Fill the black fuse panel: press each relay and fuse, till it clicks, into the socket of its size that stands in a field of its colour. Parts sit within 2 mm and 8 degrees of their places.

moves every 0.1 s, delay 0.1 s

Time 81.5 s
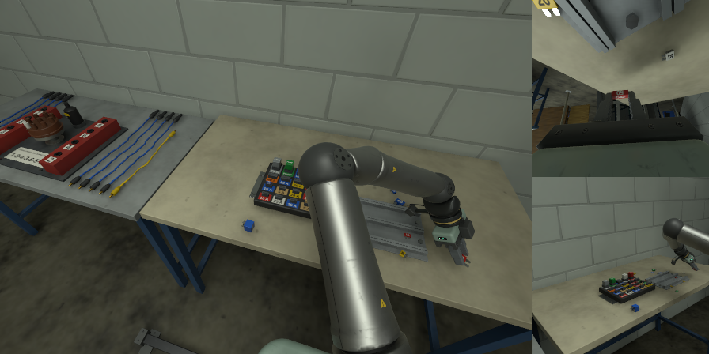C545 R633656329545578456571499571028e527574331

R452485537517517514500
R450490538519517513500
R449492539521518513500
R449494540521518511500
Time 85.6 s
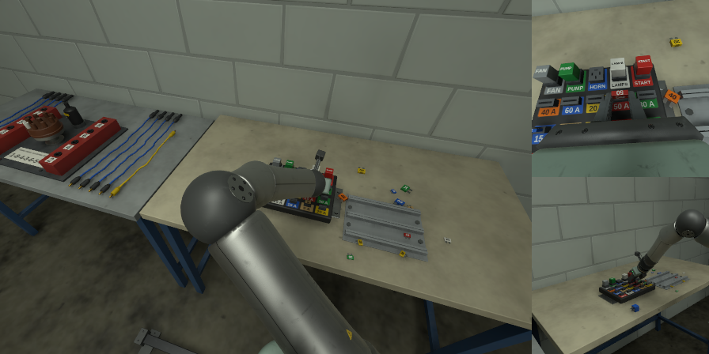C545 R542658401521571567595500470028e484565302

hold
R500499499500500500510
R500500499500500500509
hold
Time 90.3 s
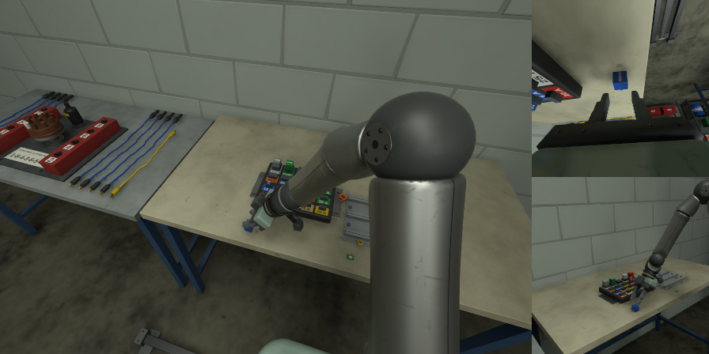C545 R486660363444579524461500408040e541539304

R502513500504499510500
R500520500
R500519500
R500513500
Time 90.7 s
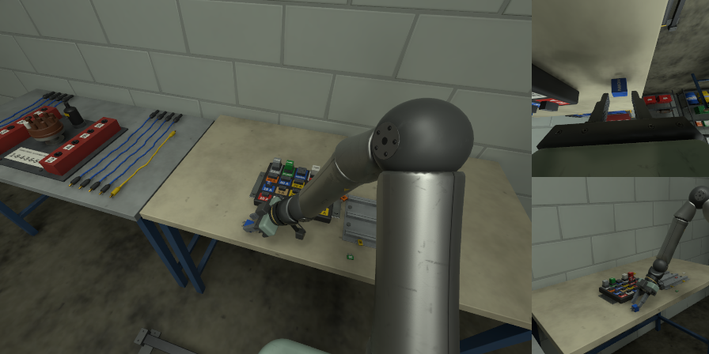C545 R486666362435571527462500407040e545544310

R500508500
R500504500
R500502500
hold
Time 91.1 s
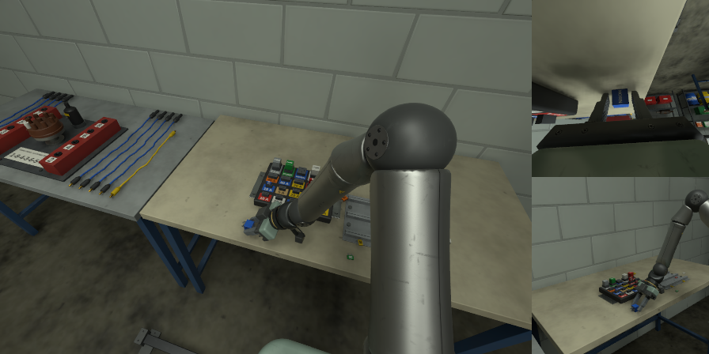C545 R486670362435571527462500407040e544547313

hold
R500500500500500500460
hold
hold
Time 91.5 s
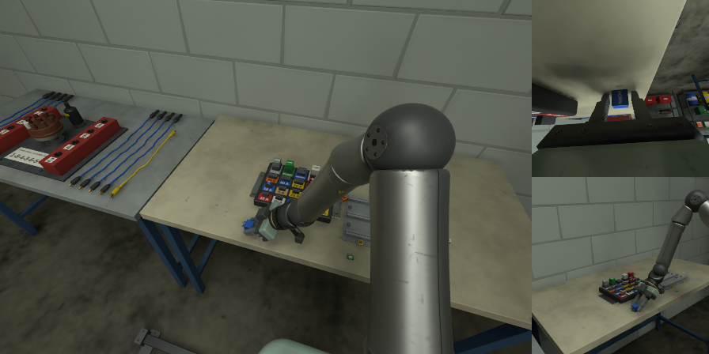C545 R486670362435571527462500407027e544547313

hold
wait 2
R501491500
R501482501500501500500
R503471505498507497500
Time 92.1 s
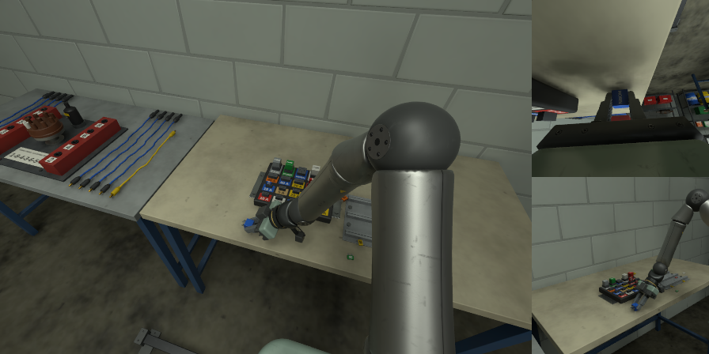C545 R486667362435571527462500408027e544546312

R506465509497513494500
R508472511496516493500
R509483514494518492500
R509488515494519492500e482490483
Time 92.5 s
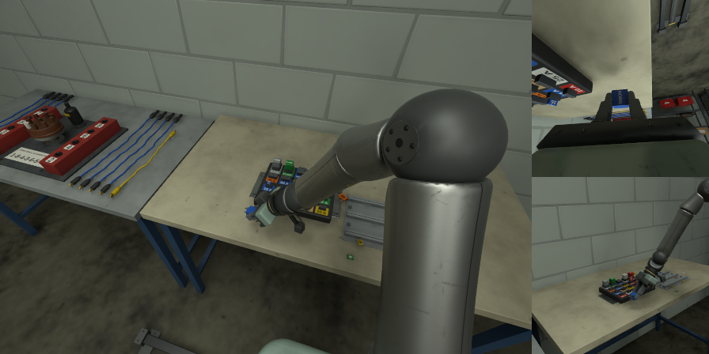C545 R489655366447578534444499417027e542536300

R510489514494519492500e469491482
R510491514494519493500e461495484
R509494514493519494500
R510494513492519495500
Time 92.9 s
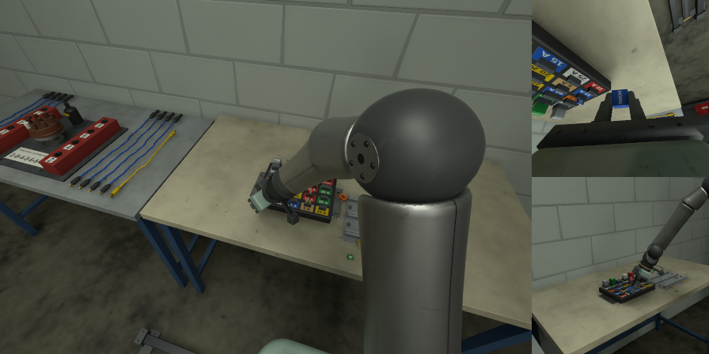C545 R493651373467586539423500436027e530532293

R511495514492520495500
R514495518488525494500
R518495523484533494500
R522494526481538495500
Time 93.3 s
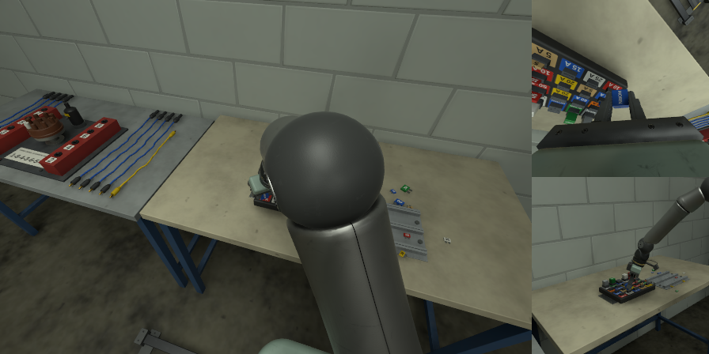C545 R500648381490595529404498473027e506539291

R525495528480540497500
R526496528479542501500
R525498527479542505500
R524499526480542508500
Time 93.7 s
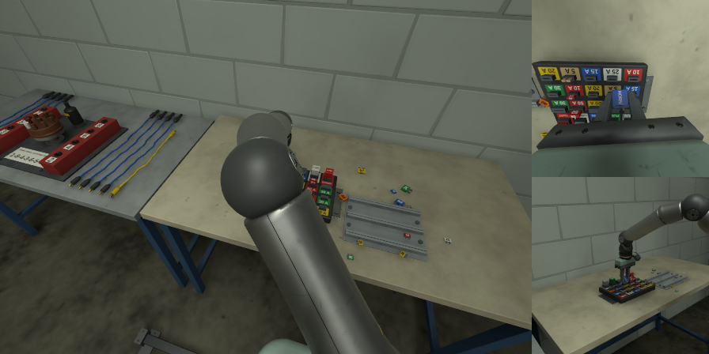C545 R510646392500600504404499527027e499552303

R523499526481542511500
R523500525484541515500
R523500524487540517500
R521501523489540519500e544522525
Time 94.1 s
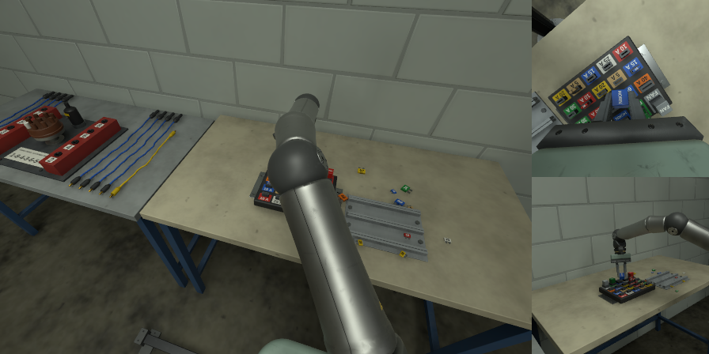C545 R520646403478596483439500579027e513569324

R519502523492540520500
R518503523495538520500
R517503523499537519500
R515505520501533517500
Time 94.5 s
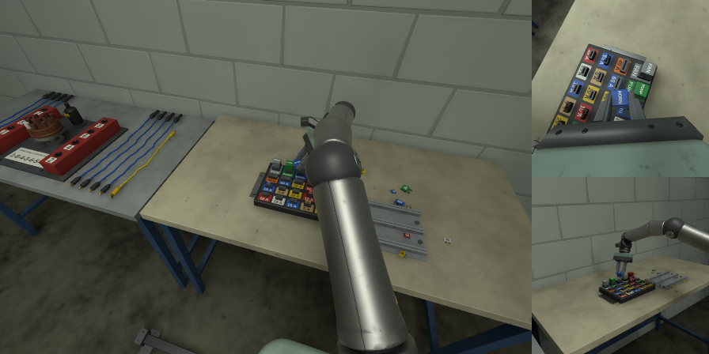C545 R530648414441581500501500600027e533576333

R512507516502526514500
R508510511502518509500e504499499
R503512506501510504500
R501509502501504501500
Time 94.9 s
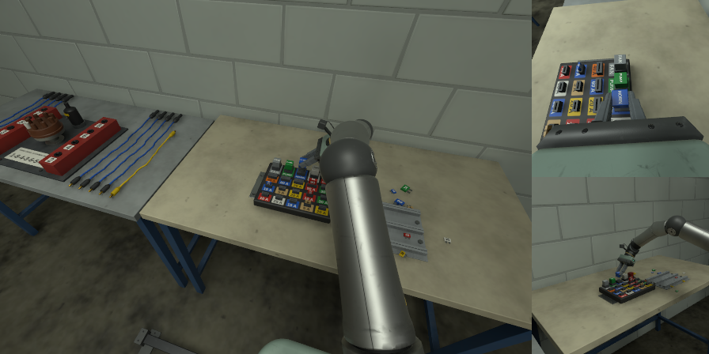C545 R534652419433571520529500596027e537574333

hold
R500501500
hold
hold
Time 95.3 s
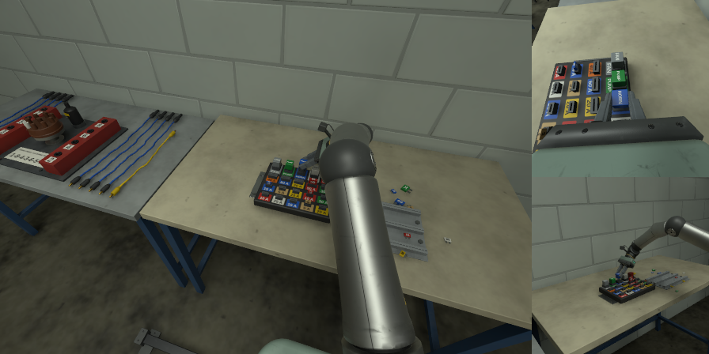C545 R534653419433571521530500595027e537574333

R500501499500500501500
R499502499
R499503500
R500502500
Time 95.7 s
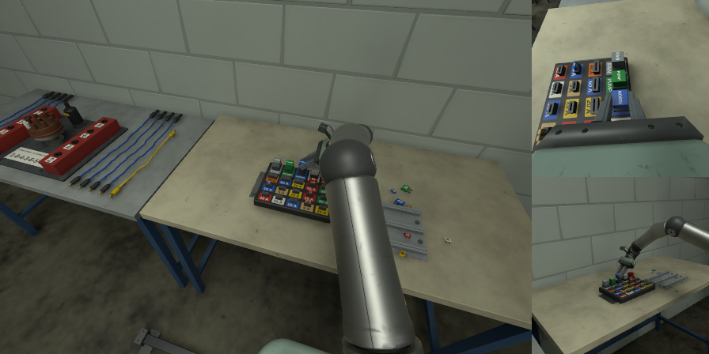C545 R534654419432570521530500595027e537575333

R500502500
R500503500
R500504500
R500504500
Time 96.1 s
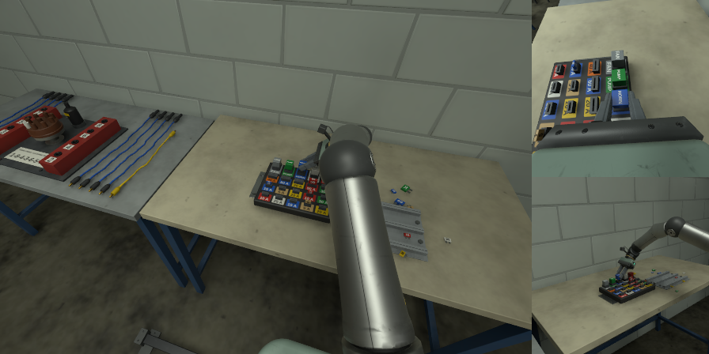C545 R534655419432570521530500595027e537575333

R500504500
hold
hold
R500509500
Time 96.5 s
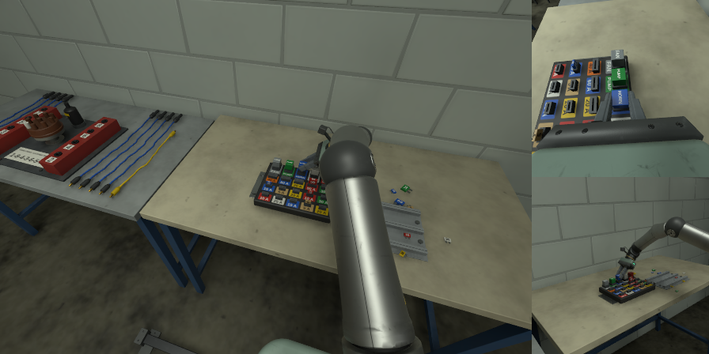C545 R534655419432570521530500595027e537576333

R500515500
R499519500
R499522500
R499522500
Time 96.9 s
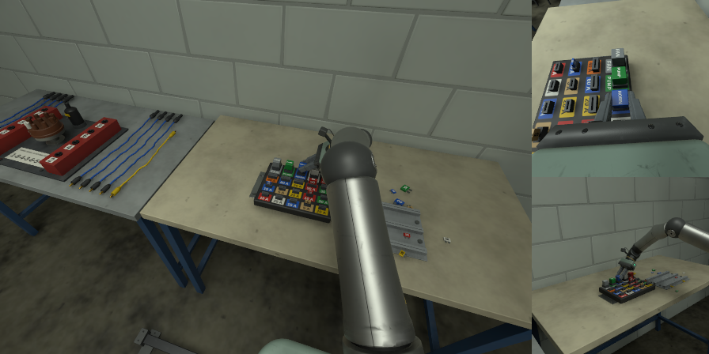C545 R534657420431569522530499595027e538577335

R499517500
R499509500
R499501500
R499499500
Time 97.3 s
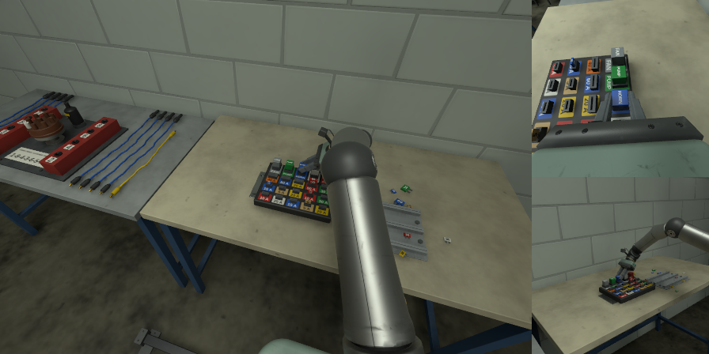C545 R534657419431569522530500595027e538577334

R499498500
hold
hold
R499499500500500500510
R500500500
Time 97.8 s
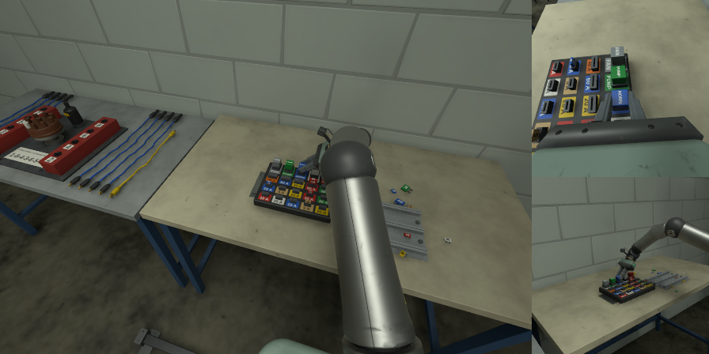C545 R534657419432570521530500595027e537576333

hold
hold
R500501500
hold
